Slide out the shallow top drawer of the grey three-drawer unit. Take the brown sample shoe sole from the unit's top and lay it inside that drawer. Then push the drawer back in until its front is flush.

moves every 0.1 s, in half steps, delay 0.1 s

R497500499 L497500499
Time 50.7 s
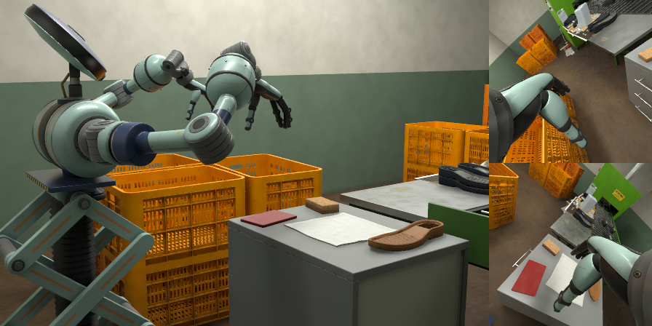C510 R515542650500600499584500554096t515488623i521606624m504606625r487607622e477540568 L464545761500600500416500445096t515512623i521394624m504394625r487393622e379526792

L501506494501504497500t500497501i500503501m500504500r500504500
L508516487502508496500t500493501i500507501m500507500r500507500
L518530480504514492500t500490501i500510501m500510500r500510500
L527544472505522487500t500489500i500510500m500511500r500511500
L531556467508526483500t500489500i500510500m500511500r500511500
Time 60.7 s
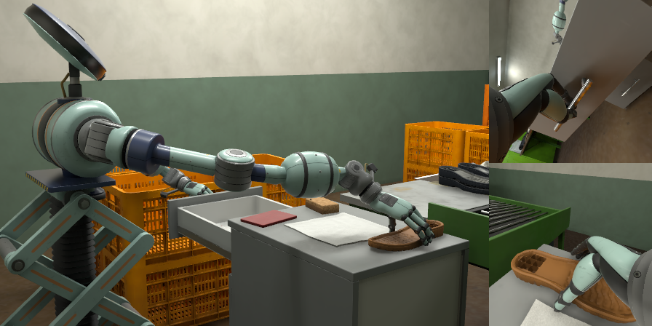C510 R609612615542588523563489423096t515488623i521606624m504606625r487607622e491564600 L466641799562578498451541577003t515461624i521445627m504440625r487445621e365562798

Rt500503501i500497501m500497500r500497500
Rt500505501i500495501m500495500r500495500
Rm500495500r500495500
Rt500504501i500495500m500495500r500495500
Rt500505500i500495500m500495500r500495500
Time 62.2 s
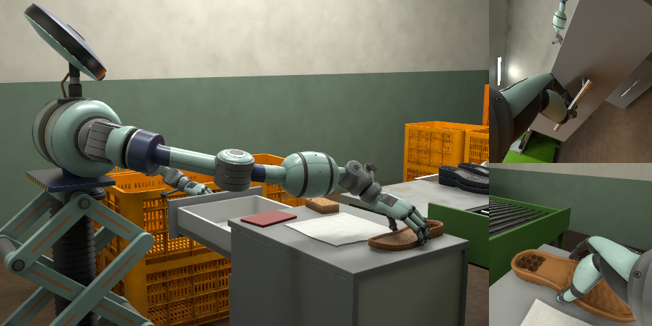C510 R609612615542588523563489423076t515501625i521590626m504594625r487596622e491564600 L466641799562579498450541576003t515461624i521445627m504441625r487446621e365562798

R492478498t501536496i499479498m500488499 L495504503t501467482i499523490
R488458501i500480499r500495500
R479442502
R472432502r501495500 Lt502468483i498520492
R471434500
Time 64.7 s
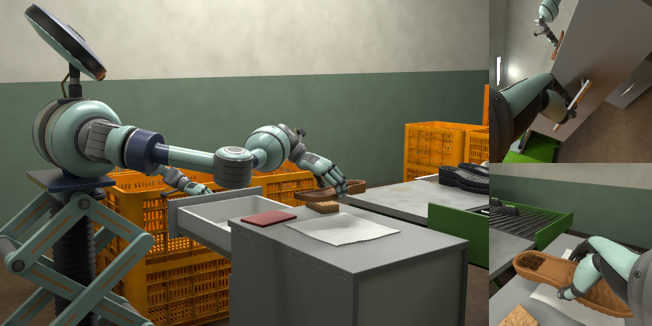C510 R563592665543587522562489422067t515506625i521586626m504590625r487591622e490561596 L466641799561579498450541577003t514461624i521445627m504441625r488445621e365562798

R431498588498502501500e514506582
R430496589e512508589
R429498592e508510594
R431498590e503512594
R430498589e500506599
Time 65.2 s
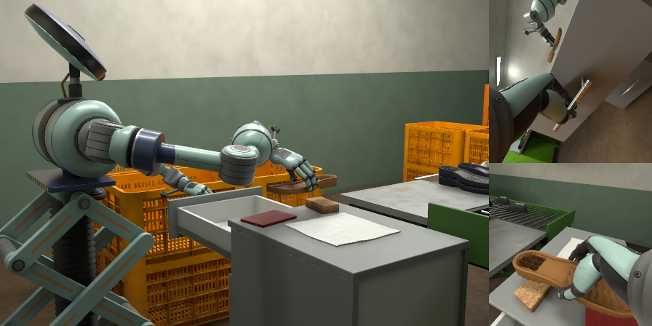C510 R545592688543588521561489422067t515506625i521586626m504590625r487591622e493563614 L466641799561579498450541577003t514461624i521445627m504441625r488445621e365562798

R430496589e499482598
R431496590502502499500e496456594
R431502588e491448598
R437522579e484474591
R444546567e478510582
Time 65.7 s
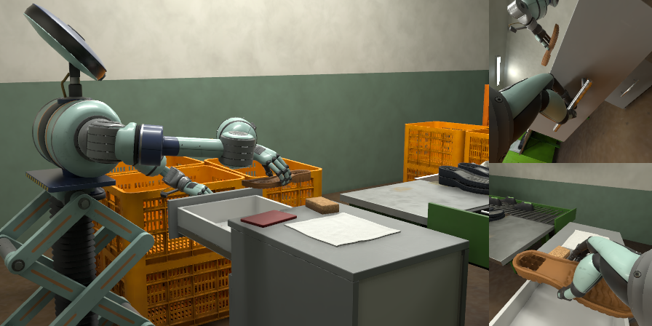C510 R527593712544587521560489421067t515506625i521586626m504590625r487591622e492556637 L466641799561579498450541577003t514461624i521445627m504441625r488445621e365562798

R463574545e479540558 Lt503467483m500504499r501506497
R483590521e482554534
R495600503e485556520
R498600497500500500500e484554516
R499600496e482556512
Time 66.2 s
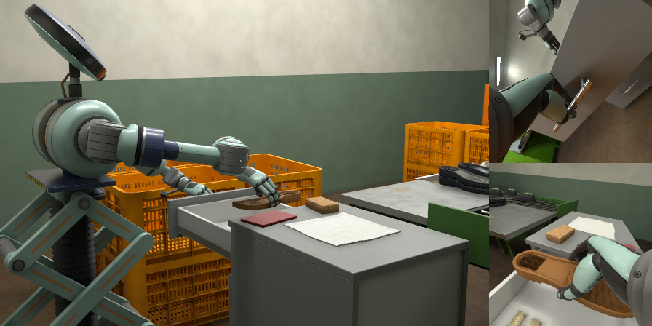C510 R520615720544587521560489421067t515506625i521586626m504590625r487591622e488564648 L466641799561579498450541577003t514461624i521445627m504441625r488445621e365562798

R501598494e480554516
R501590494e478552515
R499578496e478544517
R498560497e481534518
R498542497e483524518
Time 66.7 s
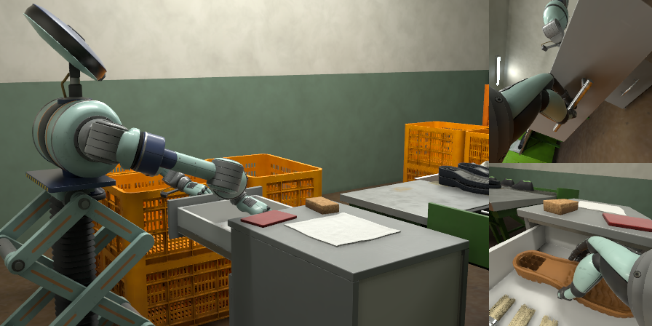C510 R521640719544588521560489421067t515506625i521586626m504590625r487591622e484577649 L466641799561579498450541577003t514461624i521445627m504441625r488445621e365562798

R498532497
R497524499
R497512499
R497502499
Rr500494500
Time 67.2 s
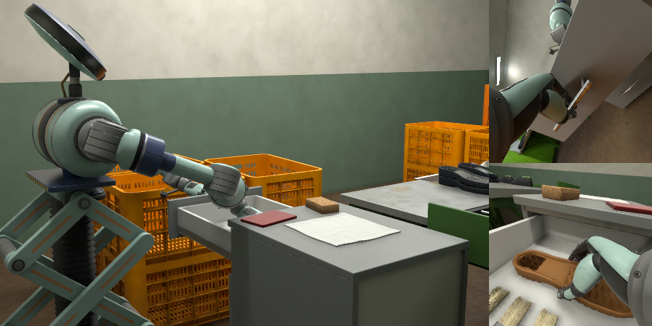C510 R521647719544587521560489421067t515506625i521586626m504590625r487591622e481581650 L466641799561579498450541577003t514461624i521445627m504441625r488445621e365562798

hold
R499500498t501524498i499487499m501493499r500496500
Rt500508500i500496500m500498500r500499500
R497502499t500499500i500501500m500501500r500501500 Lt503466482i498520492m501504498
hold
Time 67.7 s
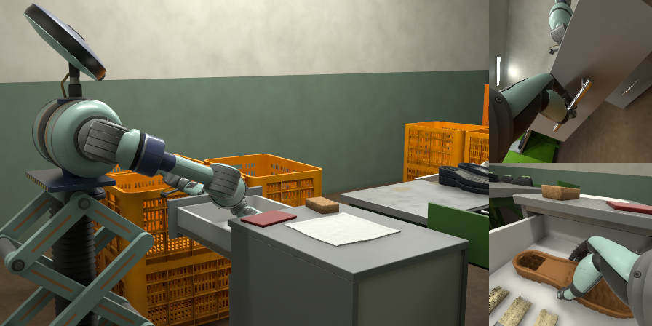C510 R521647719544587521560489421069t516505625i521587625m504590625r487591621e481581650 L466641799561579498450541577003t514461624i521445627m504441625r488445621e365562798

Ri500501500m500501500r500501500
Rt500501500m500501500r500501500 Lt502466482i495517493r500504498
Rt500499500i500502500m500503500r500503500
Rt499495500i500507500m500506500r500506500
R499498498t499490500i500508500m500510500r500510500
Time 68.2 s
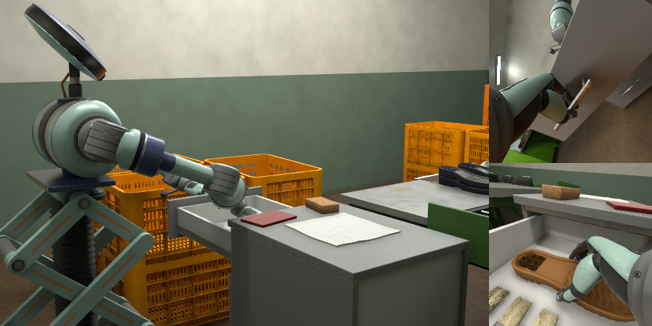C510 R521647719544587521560489421077t516501625i521591625m504594625r487595621e481581650 L466641800561579498450541576002t516461624i525447626m505441625r487445621e365562798

R496484498t499488499i500510500m500510500 Lt502466481i494515494
R494464499t500493499i500505500m500505500
R492442498t500498500i500504500r500501500
R490426500i500501500r500499500e512468504 Lt503468482i498520492
R493412500e513460505 Li500522492m500506498r501507497
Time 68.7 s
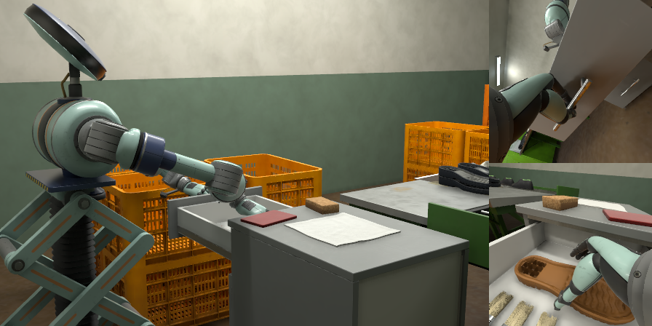C510 R520638719544588521560489421096t515490624i521602625m504604625r487604621e483578649 L465642800562579498451541577002t514459623i520445627m504440625r487444621e365562798

R494404502e512456504 L499500498i497520493
R496396501e512450507 L503502486i494517494
R496396501 L514502471497500499500i496520492m500505498
R496396501 L528502445i493514494m500502499r501504498
R497398499 L544500422496502498500
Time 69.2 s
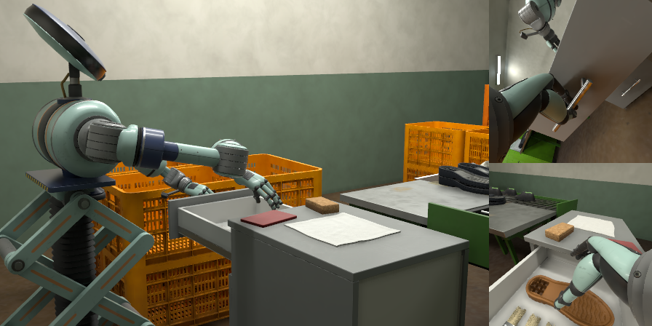C510 R519612719544587521560489421096t515491624i521603625m504604625r487603621e488565647 L467642797562579498450541576000t514461623i521448626m504443625r487446620e365562798

R508400487500496500500e510442493 L553498411495502496500i499514494
R517406472500492500500e515438468 L555498407493502497500t504467482i497512495
R532426447500486500500e519452436 L554498405493500497500
R547452430501478502500e520468412 L556498404495500496500t504467482i499514495m500503499r501505498
R557476416498476501500 L556498404495500496500
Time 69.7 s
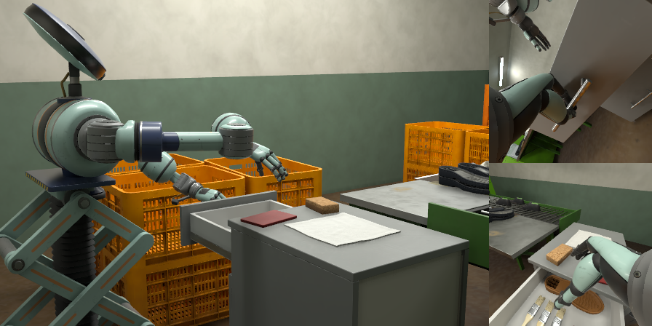C510 R524589712542587524566489426096t515491624i521603625m504604625r487603621e492550639 L481642776564577495451546574000t514460623i520448626m504442625r487444620e373566795

R561484412500474500500 L556496404493502497500
R559496412500474500500 L556498404492502496500t504468483i497517493
R559496412500474500500e491500395 L554498405492500496500
R559496412500474500500e485498399 L554498405495500496500
R559494412500474500500e479502405 L554498405495502496500t504467483i494513495r501504498
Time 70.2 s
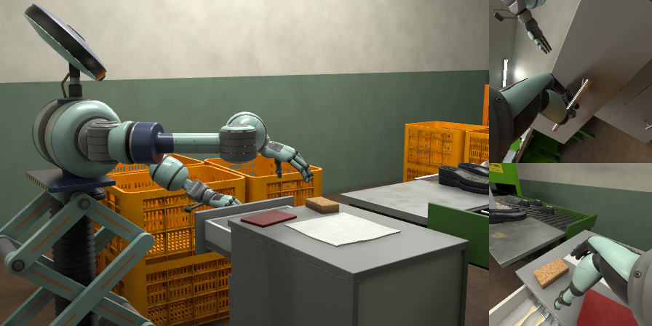C510 R541587690535588533582489444096t515491624i521603625m504604625r487603621e493548607 L496642753566575491452551572000t514460623i527449626m504442625r487445620e384574788

R553496421500478500500e479508427 L554498405495502496500
R546496433502482499500e481506443 L554498405494500494500
R533496449502484499500 L554498405492500496500i494517493
R522496465500490500500 L553498406493502497500t505467482i495518493
R511498481500496500500 L550496410495502496500
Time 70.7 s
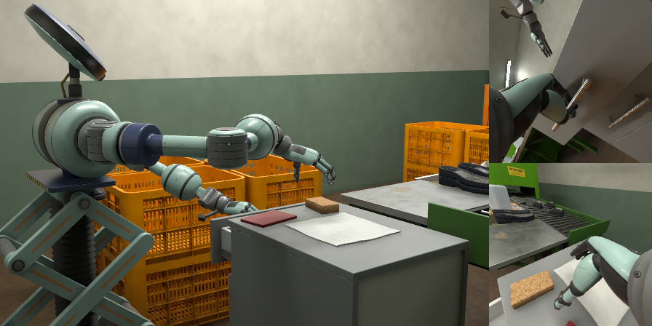C510 R553586673528588539591489460096t515491624i521603625m504604625r487603621e487548584 L511643730568572487454555569000t514459623i521447626m504442625r488444620e397583776

L548496417495500496500
L538496431
L528496445r501503499
L520496458
L514496464499502498500
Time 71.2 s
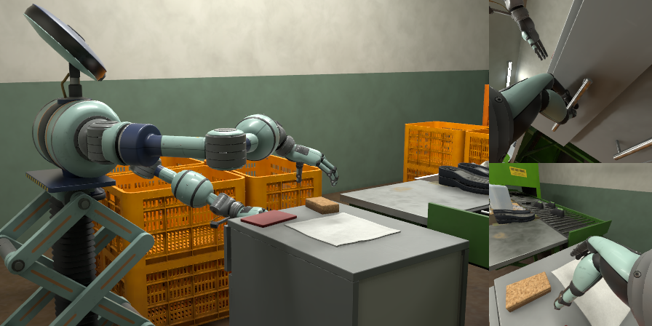C510 R554586672528588539591489461096t515491624i521603625m504604625r487603621e486548582 L522642713569571486455558568000t515459623i525447626m504443625r488444619e408587761

L512496468
L508496473
L502496484
hold
hold
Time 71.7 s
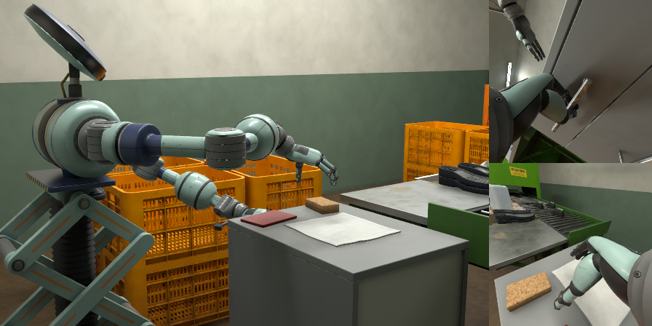C510 R554586672528588539591488461096t515491624i521603625m504604625r487603621e486548582 L526643708570570486455558568000t516460623i525449626m504444624r488445619e411588756

Lr500501500
hold
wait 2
R499500496
hold
hold
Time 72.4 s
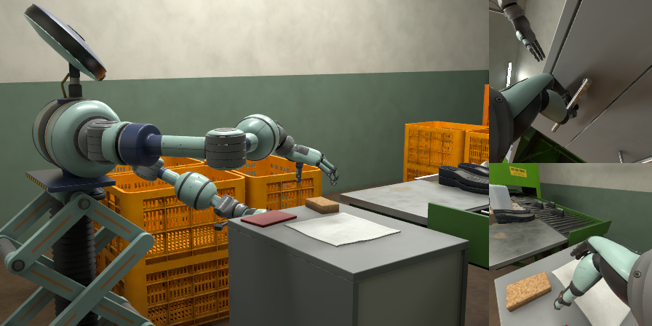C510 R554586672528588539591489461096t515491624i521603625m504604625r487603621e486548582 L526643708570570486455558568000t516460623i525449626m504444624r488445619e411588755

hold
L496496491t502482493i497508497
L496496493t500501500i500501500m500501500r500501500
Li500499500m500499500r500499500
L495498496498500501500
Lt500498499m500497500r500498500
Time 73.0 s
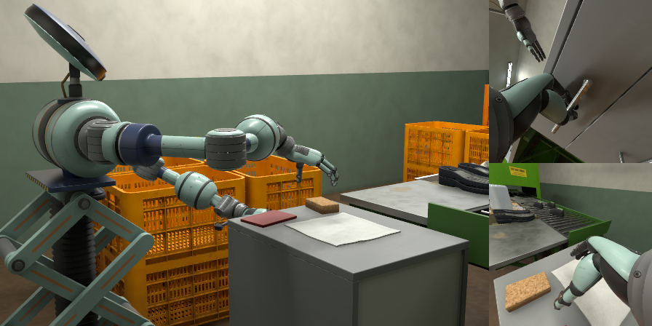C510 R554586671528588539591489461096t515491624i521603625m504604625r487603621e486548582 L526642708570570485456558568003t515464624i525449626m504444624r488445619e411588755

L491500501t500498499i501498501r500498500
Lt500502499i501493501m500495500r500494501
L491496504t500508500i499487500m500491501r500489502
L488486508t500514500i497483498m500488501r500486502
L484478516t500514501i499484499m500487501r499485502
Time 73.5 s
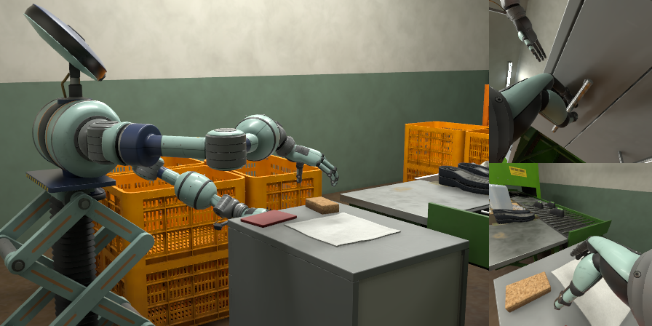C510 R554586671528588539591489461096t515491624i521603625m504604625r487603621e486548582 L525642708569570485455559568015t515468623i524441626m504436625r488436620e411588756

L478468525t500512501i498487500m500488501r500488501
L471460536t500511501i498489500m500488500r500487500
L464456551t500511500i498490500m500488500r500487500
L460458559t500511500i499490500m500489500r500488500
L460462556t500506500m500494500r500493500
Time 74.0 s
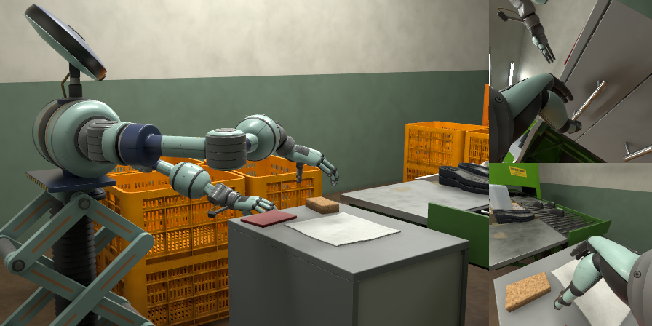C510 R554586672528588539591489461096t515491624i521603625m504604625r487603621e486548582 L519633719570570485455558568053t515487624i521421625m504417625r488415622e405583768

L464470546t500502500m500499500r500498500
L473478535m500502500r500502500
L481482522
L488490511m500502500r500503500
Lr500503500
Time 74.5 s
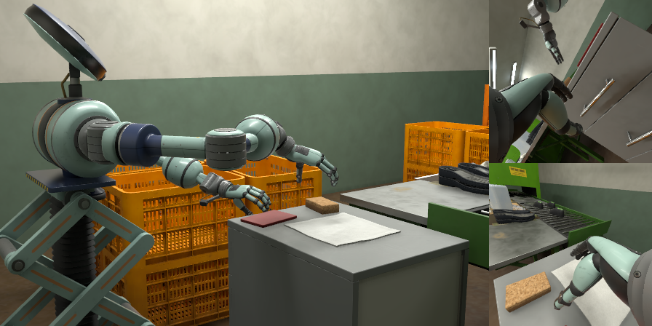C510 R554586672528588539591489461096t515491624i521603625m504604625r487603621e486548582 L512626729570570485455559568061t515491624i521416626m504414626r488412622e397576779

L496498498
hold
hold
hold
hold
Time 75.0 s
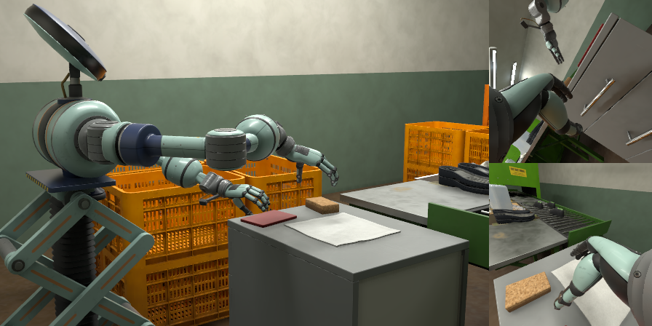C510 R554586671528588539591489461096t515491624i521603625m504604625r487603621e486548582 L512626729569570485455559568060t515491624i521416626m504415625r488415622e396576780

hold
hold
hold
hold
hold
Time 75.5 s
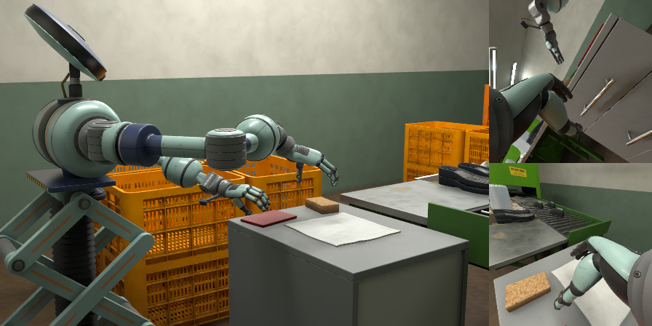C510 R554586672528588539591489461096t515491624i521603625m504604625r487603621e486548582 L512626729569570485455559568060t515491624i521416626m504415625r488415622e396576780

done
